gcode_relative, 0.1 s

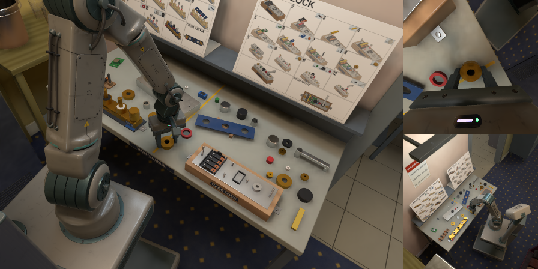R 381 -72 15, 0 0 -100, -73 69 0, 49. Base. Camera -171 -319 745, 65 15 -75, 34 -94 11

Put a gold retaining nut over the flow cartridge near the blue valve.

G91 G1 X0.2 Y1.0 Z13.4 A0.0 B0.1 C0.5 S39.3
